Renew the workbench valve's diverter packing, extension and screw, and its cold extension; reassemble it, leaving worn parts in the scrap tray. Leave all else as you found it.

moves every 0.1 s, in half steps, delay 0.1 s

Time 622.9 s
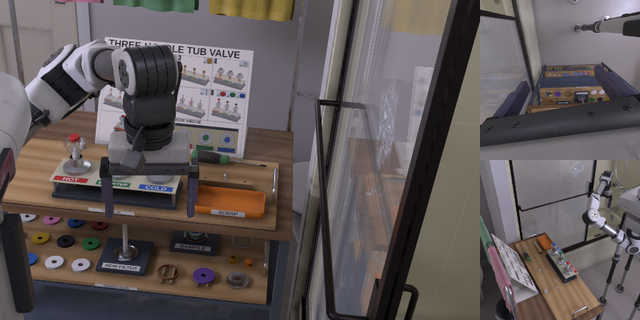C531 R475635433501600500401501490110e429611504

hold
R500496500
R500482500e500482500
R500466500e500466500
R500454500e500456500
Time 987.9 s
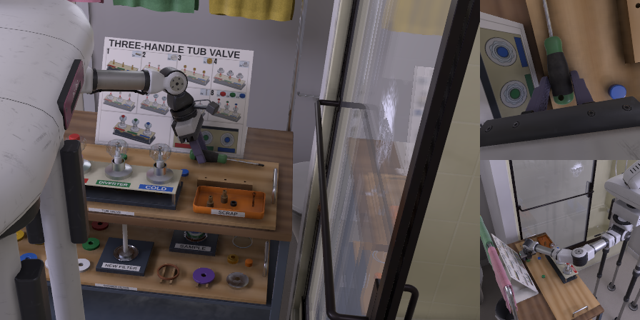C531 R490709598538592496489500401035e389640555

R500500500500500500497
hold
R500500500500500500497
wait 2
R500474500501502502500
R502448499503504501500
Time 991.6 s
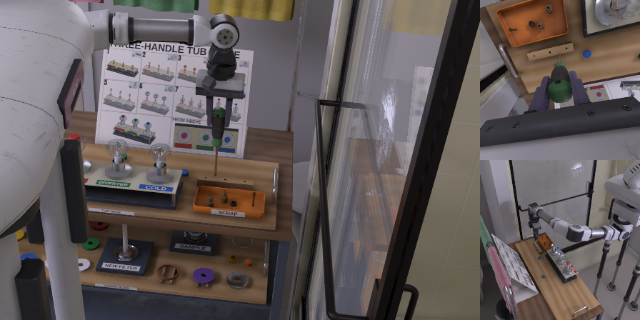C531 R498668571500600500400500508031e409610551

R499508498
R500510500
R500510500
R500508500
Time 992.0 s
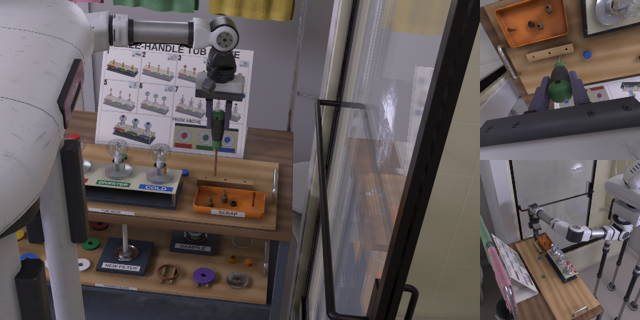C531 R498670571500600500400500508031e409611552

R500500500
hold
hold
hold
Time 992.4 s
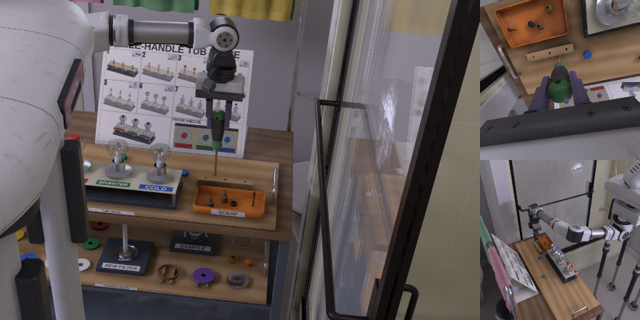C531 R498670571500600500400500508031e409611552

hold
hold
R500500500500500500490
R500500500500500500490
R500500500498500501490
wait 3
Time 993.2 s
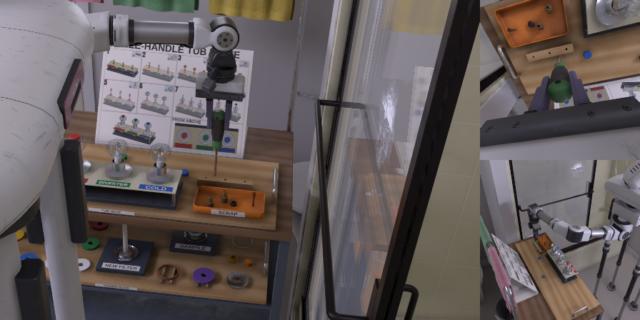C531 R498670571500600500400500509031e409611552

hold
R500472500
R499444498
R498416496500496500500
R494402496502488499500
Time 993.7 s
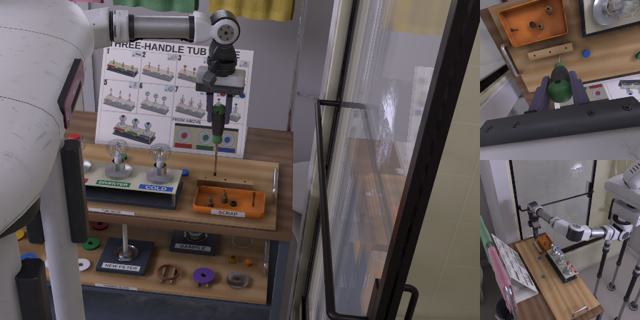C531 R498664571500600499400500509031e410609551

R482400495500464500500
R470414493500440500500
R463440489500422500500e466470490
R458466487500412500500e458484496
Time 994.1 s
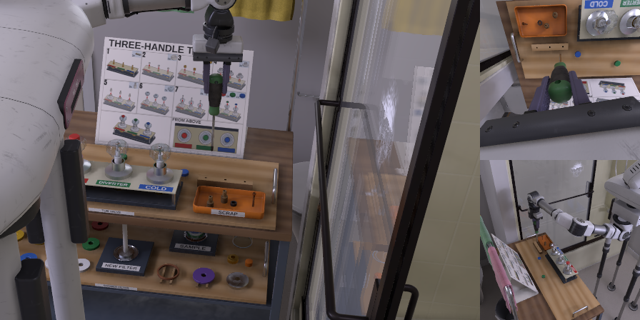C531 R493642570500600500403500476031e405597547

R455482486498410501500e457500503
R455486486498410501500e456500502
R455490486499408503500e454488493
R455488486501408502500e455494495
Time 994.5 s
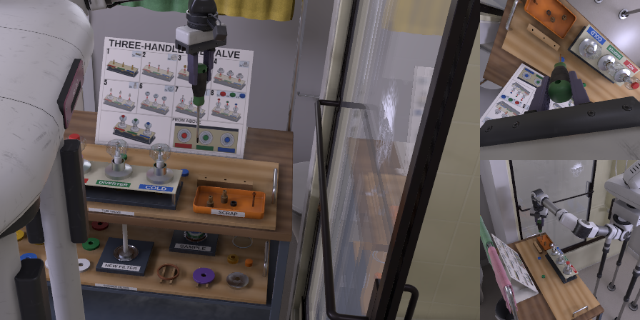C531 R485639568500600500433500426031e398597547

R456486488501408502500e454494493
R456488488500408500500e457498494
R458488487500408500500e457498494
R455488486498408501500e457492490
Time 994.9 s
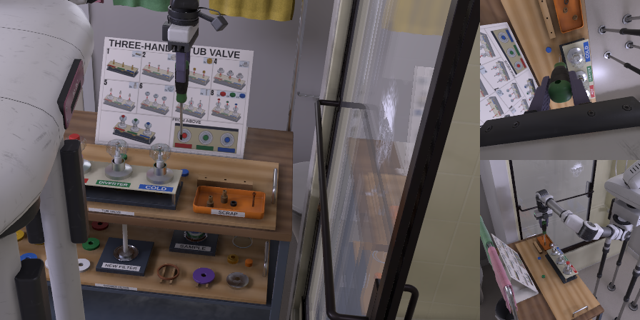C531 R475636565500600500495500400031e388595546

R455486486498408501500e460496491
R456486488501410502500e459498489
R456488488501410502500e461502493
R455488486499408503500e459492485
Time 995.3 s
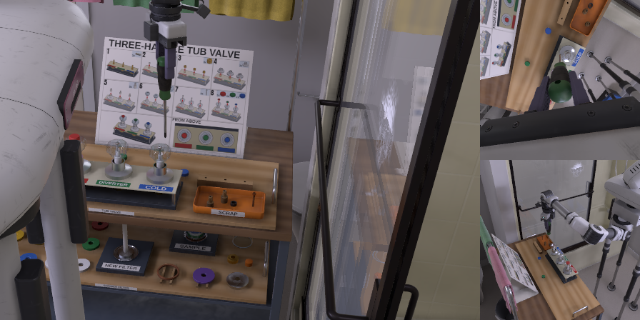C531 R466633562500600500559500419031e379594544

R455488486498408501500e460496486
R458486487500408500500e461494484
R458486487501408502500e459492480
R455486486499408503500e462494481
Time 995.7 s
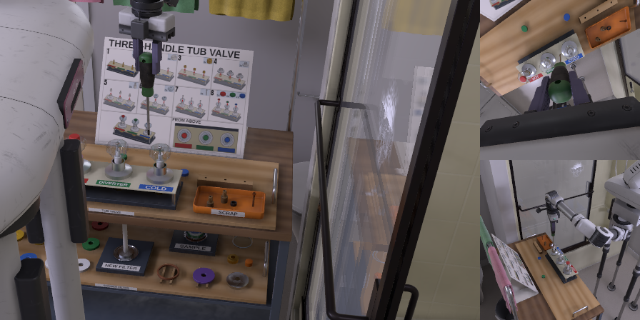C531 R455630559501600500599499484031e368593540

R455486486499408503500e461488475
R456488488501410502500e463494478
R458488487501412502500e462494477
R461490488500418500500e465506484
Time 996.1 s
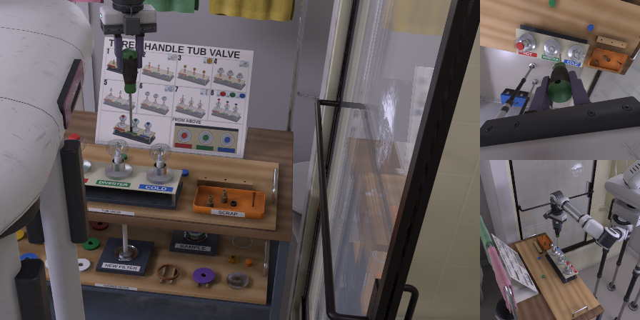C531 R447627557500600500591500542031e361592536

R471500492500438500500e473510491
R482512495498460501500e480506492
R492510497498480501500e490498494
hold
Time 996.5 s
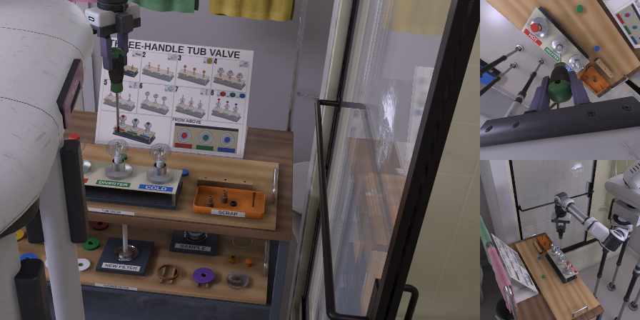C531 R440628555500600500562500579031e355593533

hold
hold
hold
R499512503503502501500
R498522505
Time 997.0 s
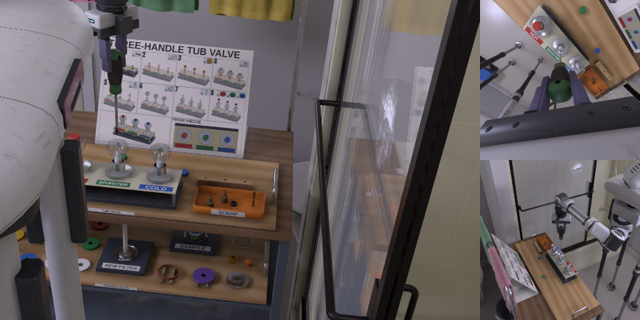C531 R440628555500600499560501580031e355592533

R497524504
R499520503
R500520500
R500518500
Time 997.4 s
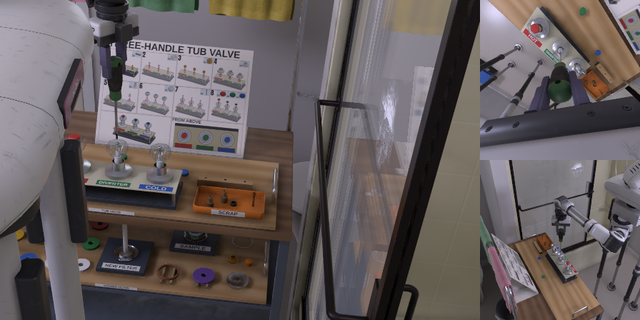C531 R439633556500600500560500580031e354594533

R498512501500506500500
R498510501500522500500
R499510503500558500500
R501510502500588500500e504548527
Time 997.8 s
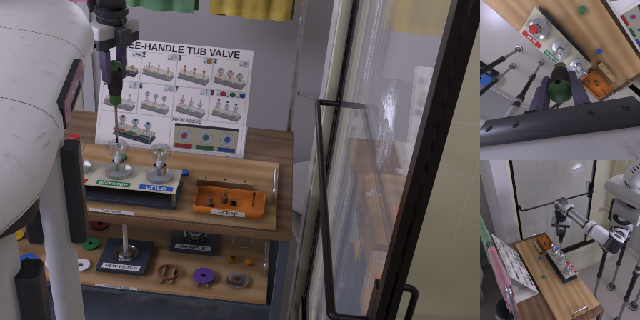C531 R439635555500600500566500575031e353596534

R499510503500578500500
R499510503500554500500
R499510503500542500500e501514506
R500500500500494500500e499498498
